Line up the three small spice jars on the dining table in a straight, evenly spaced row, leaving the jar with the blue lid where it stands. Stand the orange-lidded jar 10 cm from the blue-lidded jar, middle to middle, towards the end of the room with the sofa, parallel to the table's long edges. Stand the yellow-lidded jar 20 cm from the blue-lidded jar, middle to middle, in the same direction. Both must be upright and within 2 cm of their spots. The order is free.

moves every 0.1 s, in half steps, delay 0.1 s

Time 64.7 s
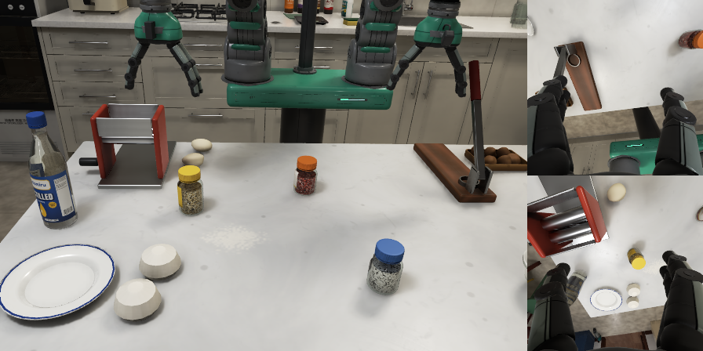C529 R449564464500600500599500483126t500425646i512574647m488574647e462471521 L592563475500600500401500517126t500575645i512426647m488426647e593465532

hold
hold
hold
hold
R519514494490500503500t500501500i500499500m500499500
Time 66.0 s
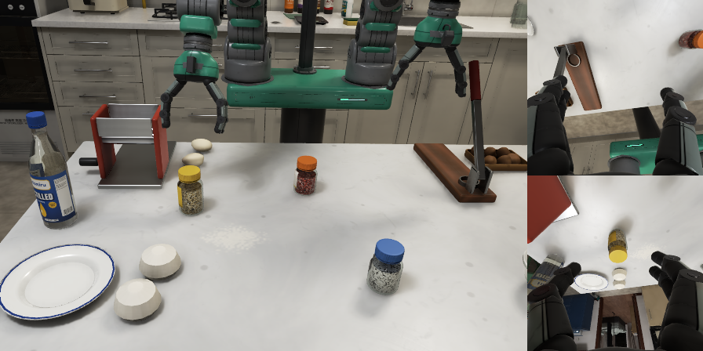C529 R465583455493592462599501485099t500442646i512558647m488558647e474476528 L592563475500600500401500517126t500575645i512426647m488426647e593465532

R501542493480500502500t500500499i500497500m500497500
R499522498t500501499i500501500m500501500
Rt500510500i500494500m500494500
Rt500500499i500501499m500501499
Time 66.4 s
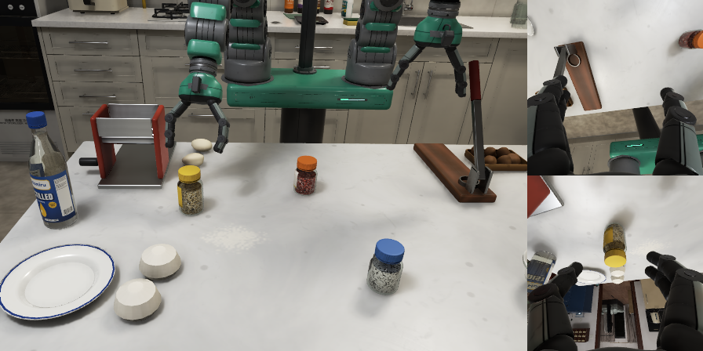C529 R466592453492586450599500485092t500444646i512553647m488553647e476482527 L592563475500600500401500517126t500575645i512426647m488426647e593465532

Rt500504500i500497500m500497500
R501504497t500499499i500500499m500500499
R499524487t500506500i500496500m500496500
R496544477t500509500i500496500m500496500
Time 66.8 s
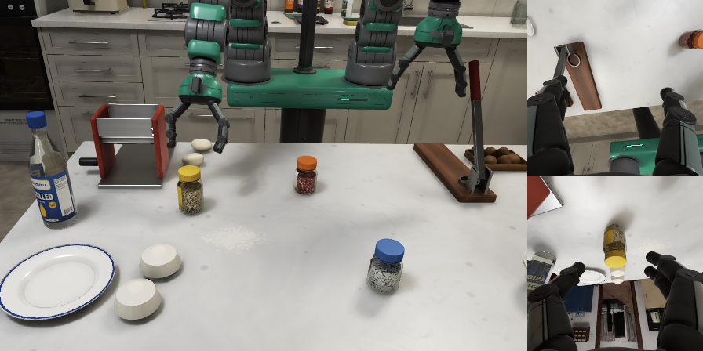C529 R466592453492586449599500485085t500448646i512550647m488550647e476482527 L592563475500600500401500517126t500575645i512426647m488426647e593465532

R494562464t500504500i500495500m500495500
R494570460498498501500t500501500i500495500m500495500
R494564464t500499500i500495500m500495500
R496544472t500501500
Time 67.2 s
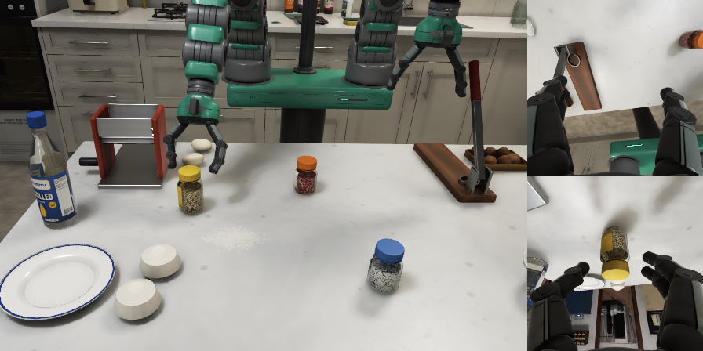C529 R465604447492586450599500485075t500454646i512545647m488545647e475492518 L592563475500600500401500517126t500575645i512426647m488426647e593465532

R497530483t500503500
R499520489t500499500
Rt500504500i500495500m500495500
R499502498t500502500i500499500m500499500
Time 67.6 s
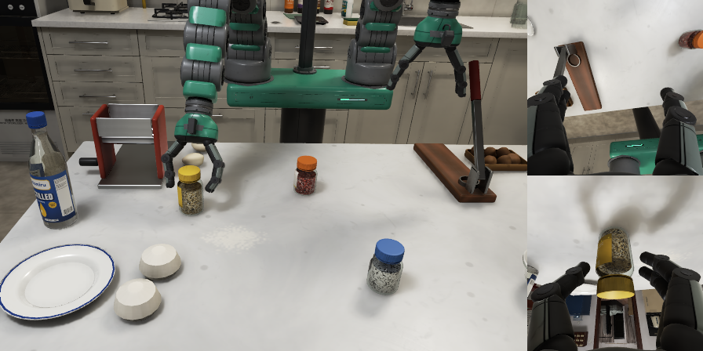C529 R464611443492586449599500486070t500455646i512542647m488542647e474498512 L592563475500600500401500517126t500575645i512426647m488426647e593465532

R500500500t500504500i500497500m500497500
Rt500501500i500502500m500502500
Rt500502500i500497500m500497500
Rt500507500i500492500m500492500
Rt500512500i500488500m500488500
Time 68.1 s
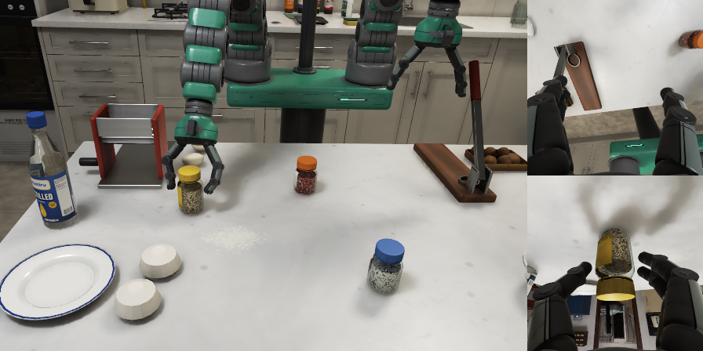C529 R464611442492586449599500486065t500458646i512540647m488540647e474498512 L592563475500600500401500517126t500575645i512426647m488426647e593465532

Rt500508500i500498500m500498500
Rt500506499i500495499m500495499
Rt500512497i500490498m500491498
Rt500518494i500483496m500484496
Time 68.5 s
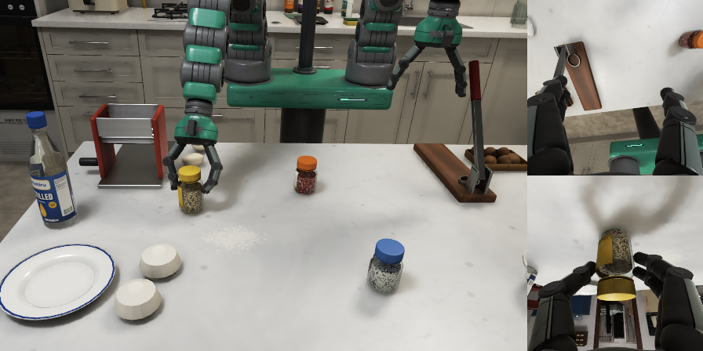C529 R464611442492586449599500486050t500466646i512533647m488533647e474498512 L592563475500600500401500517126t500575645i512426647m488426647e593465532

Rt500518495
Rt500520494i500483496m500484496
Rt500519495
Ri500483496
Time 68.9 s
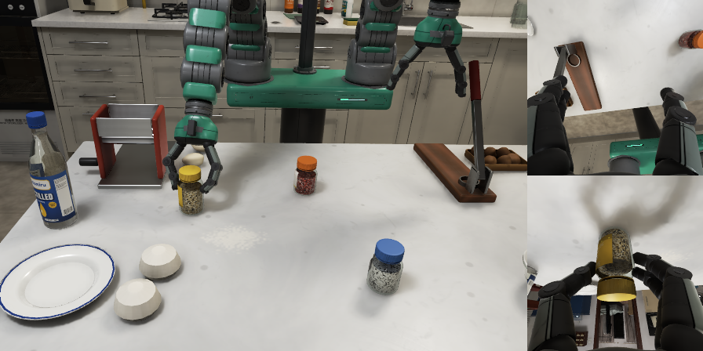C529 R464611442492586449599500486046t500468645i512531646m488531646e474498512 L592563475500600500401500517126t500575645i512426647m488426647e593465532

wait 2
R500480500
R503458496
R514440481
R529436461
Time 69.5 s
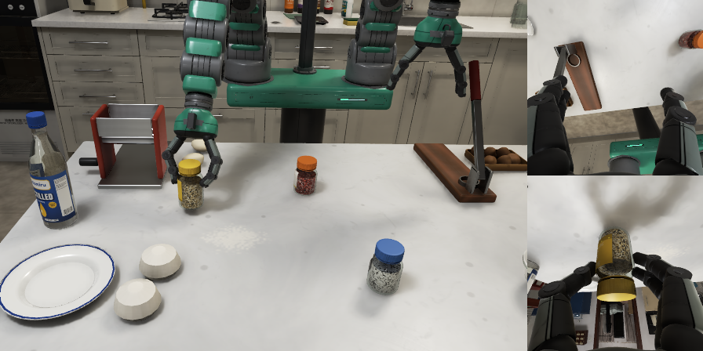C529 R464606442492585449599500486046t500468645i512531646m488531646e474496513 L592563475500600500401500517126t500575645i512426647m488426647e593465532

R545452438499502498500
R558472419
R566490413500502500500
R566492410500502500500
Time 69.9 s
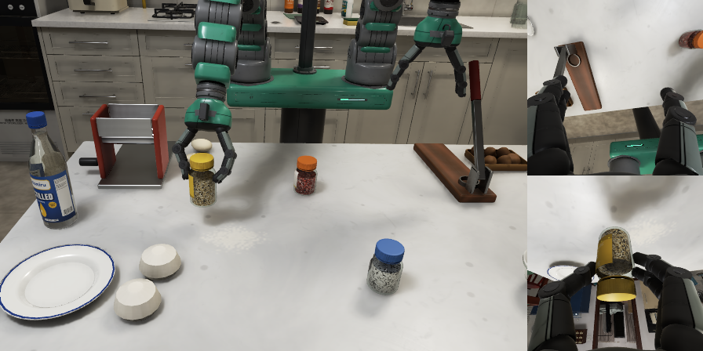C529 R474597428493586449599500485046t500468645i512531646m488531646e481493510 L592563475500600500401500517126t500575645i512426647m488426647e593465532

R565498408
R566500410500502500500
R566500410
R565500411497502499500
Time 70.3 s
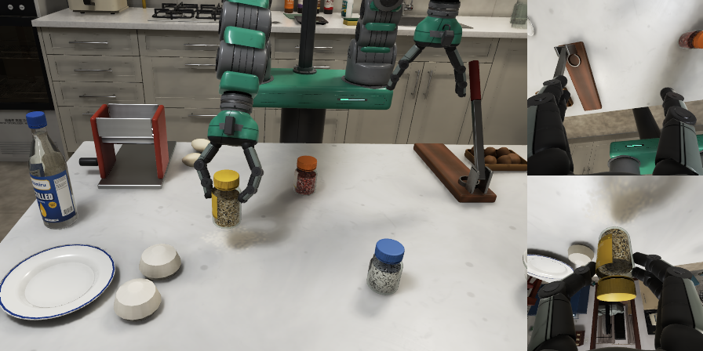C529 R488597410492586450599500483046t500468645i512531646m488531646e492500498 L592563475500600500401500517126t500575645i512426647m488426647e593465532

R563504412497502499500
R565506411
R557522422
R544534439497502499500
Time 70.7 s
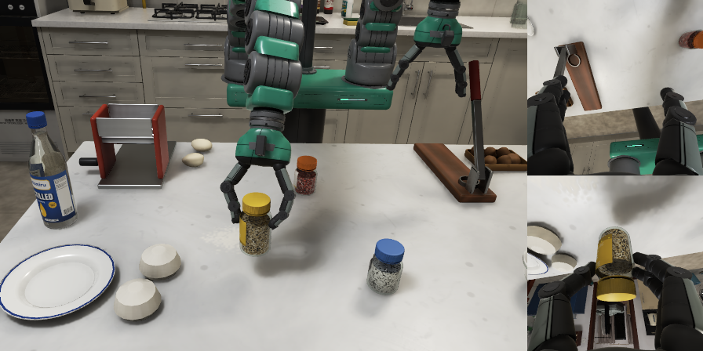C529 R501598392491586450598500482046t500468645i512531646m488531646e501512487 L592563475500600500401500517126t500575645i512426647m488426647e593465532

R525542463
R510542485
R501526497
hold
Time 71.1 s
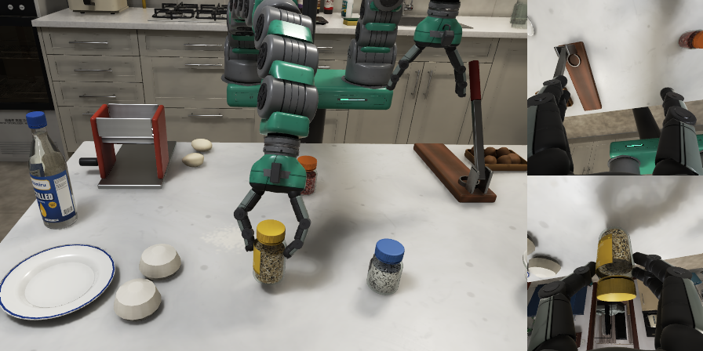C529 R506606385491586450598499481046t500468645i512531646m488531646e504526480 L592563475500600500401500517126t500575645i512426647m488426647e593465532

hold
hold
R499512503
R499524503
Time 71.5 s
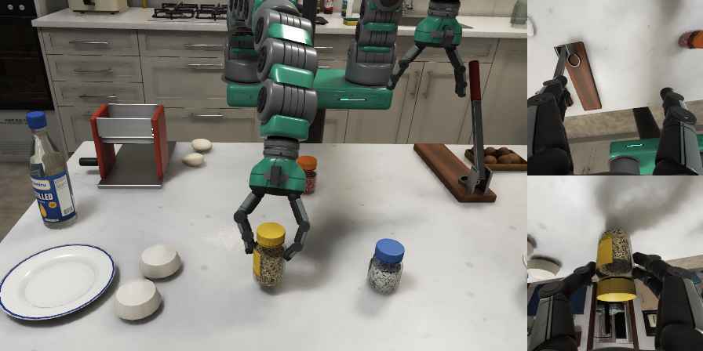C529 R506607385491586449598499482046t500468645i512531646m488531646e504526480 L592563475500600500401500517126t500575645i512426647m488426647e593465532

R499524503501498502500
R500516500
hold
hold
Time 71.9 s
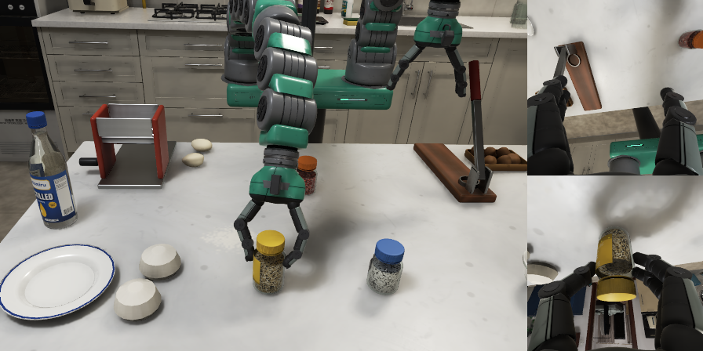C529 R506611385491586449598500483046t500468645i512531646m488531646e504529479 L592563475500600500401500517126t500575645i512426647m488426647e593465532

hold
Rt500510498i500491499m500492499
Rt500499500i500499500m500499500
Ri500501500m500501500
R500502500t500499500i500502500m500502500
Rt500499500i500502500m500502500
Rt500498500i500503500m500503500
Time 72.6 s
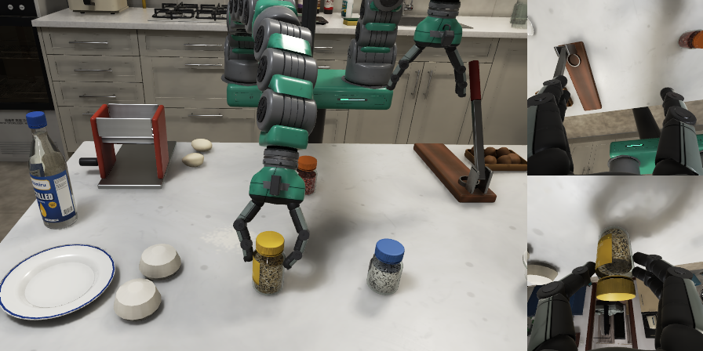C529 R506611385491586449598500482050t500465645i512533647m488532646e504529479 L592563475500600500401500517126t500575645i512426647m488426647e593465532

Rt500493500i500507500m500507500
Rt500494500i500506500
hold
hold
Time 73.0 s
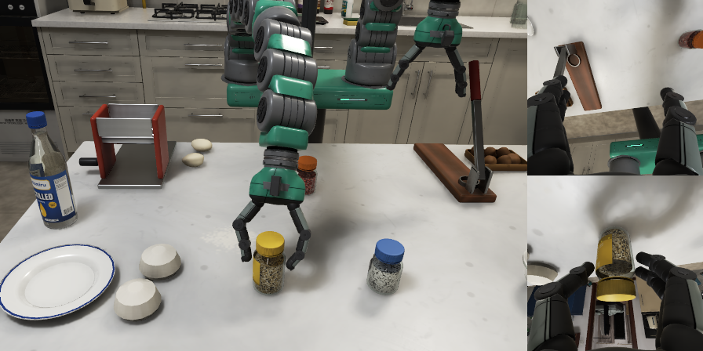C529 R506611385491586449598500482061t500460645i512538647m488538647e504529479 L592563475500600500401500517126t500575645i512426647m488426647e593465532

hold
hold
R500478504t500495500i500506500m500506500
R501454511t500490500i500511500m500510500
R503428517
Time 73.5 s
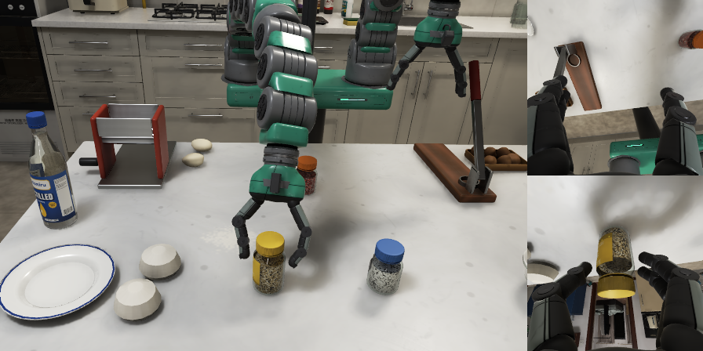C529 R506609386491586449598500482069t500457645i512542647m488542647e504528480 L592563475500600500401500517126t500575645i512426647m488426647e593465532

R506416522i500506500
R509408536
R513416557503498501500
R518434577503496501500m500501500
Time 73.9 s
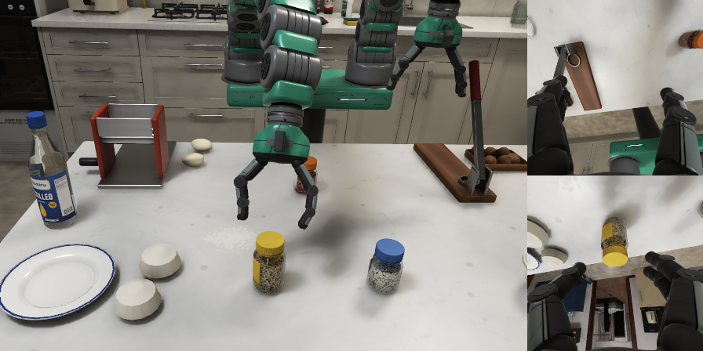C529 R507592392491585449598500483083t500449645i512550647m488549646e505514486 L592563475500600500401500517126t500575645i512426647m488426647e594465532

R524456592501494502500
R526480603501494502500
R526496607503494501500
R527506606
